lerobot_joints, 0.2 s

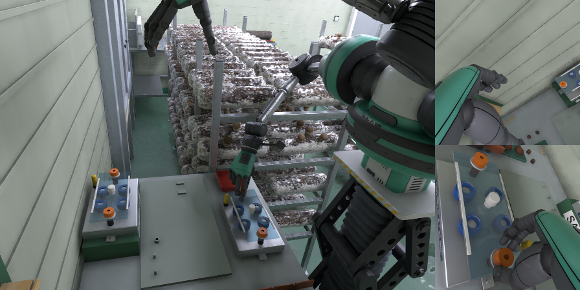R joints -25 78 -17 121 72 -26 -26, 292 -256 81, 0 0 -100, 62 78 0, 30, tips 16 24 125, 24 69 126, 6 68 125, -10 41 59, -22 40 54. L joints 121 5 -86 61 -97 90 -124, 533 -50 606, 0 0 -100, -100 0 0, 96, tips 15 12 123, 21 -106 124, 4 -106 125, -13 -107 122, -28 -104 102. Torso joints 449. Base. Camera 603 526 720, -22 -85 -48, -97 22 6
{"right_j1.pos": -25.4, "right_j2.pos": 77.5, "right_j3.pos": -17.0, "right_j4.pos": 120.7, "right_j5.pos": 71.8, "right_j6.pos": -26.4, "right_j7.pos": -25.6, "right_grip.pos": 31, "right_thumb_x.pos": 15.5, "right_thumb_y.pos": 23.6, "right_thumb_z.pos": 124.8, "right_index_x.pos": 24.0, "right_index_y.pos": 69.1, "right_index_z.pos": 125.5, "right_middle_x.pos": 6.4, "right_middle_y.pos": 68.5, "right_middle_z.pos": 124.8, "right_ring_x.pos": -9.9, "right_ring_y.pos": 41.2, "right_ring_z.pos": 59.5, "right_little_x.pos": -21.7, "right_little_y.pos": 39.5, "right_little_z.pos": 54.0, "left_j1.pos": 121.0, "left_j2.pos": 5.4, "left_j3.pos": -85.7, "left_j4.pos": 61.5, "left_j5.pos": -97.1, "left_j6.pos": 90.5, "left_j7.pos": -124.2, "left_grip.pos": 100, "left_thumb_x.pos": 15.0, "left_thumb_y.pos": 12.0, "left_thumb_z.pos": 123.1, "left_index_x.pos": 21.1, "left_index_y.pos": -105.7, "left_index_z.pos": 124.2, "left_middle_x.pos": 3.9, "left_middle_y.pos": -106.2, "left_middle_z.pos": 125.3, "left_ring_x.pos": -12.6, "left_ring_y.pos": -106.9, "left_ring_z.pos": 121.5, "left_little_x.pos": -28.1, "left_little_y.pos": -104.4, "left_little_z.pos": 102.2, "t1.pos": 448.6, "forward.pos": 0.0, "left.pos": 0.0, "turn_left.pos": 0.0}

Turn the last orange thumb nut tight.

{"right_j1.pos": -14.4, "right_j2.pos": 73.6, "right_j3.pos": -22.1, "right_j4.pos": 114.4, "right_j5.pos": 92.8, "right_j6.pos": -40.6, "right_j7.pos": -60.8, "right_grip.pos": 32, "right_thumb_x.pos": 15.3, "right_thumb_y.pos": 24.0, "right_thumb_z.pos": 124.8, "right_index_x.pos": 24.0, "right_index_y.pos": 68.9, "right_index_z.pos": 125.5, "right_middle_x.pos": 6.4, "right_middle_y.pos": 69.1, "right_middle_z.pos": 125.8, "right_ring_x.pos": -10.0, "right_ring_y.pos": 41.3, "right_ring_z.pos": 61.3, "right_little_x.pos": -21.7, "right_little_y.pos": 39.7, "right_little_z.pos": 55.4, "left_j1.pos": 121.0, "left_j2.pos": 5.5, "left_j3.pos": -85.7, "left_j4.pos": 61.7, "left_j5.pos": -97.1, "left_j6.pos": 90.5, "left_j7.pos": -124.1, "left_grip.pos": 100, "left_thumb_x.pos": 15.0, "left_thumb_y.pos": 12.0, "left_thumb_z.pos": 123.1, "left_index_x.pos": 21.1, "left_index_y.pos": -105.7, "left_index_z.pos": 124.2, "left_middle_x.pos": 3.9, "left_middle_y.pos": -106.2, "left_middle_z.pos": 125.3, "left_ring_x.pos": -12.6, "left_ring_y.pos": -106.9, "left_ring_z.pos": 121.5, "left_little_x.pos": -28.1, "left_little_y.pos": -104.4, "left_little_z.pos": 102.2, "t1.pos": 448.5, "forward.pos": -0.1, "left.pos": -0.2, "turn_left.pos": 0.0}
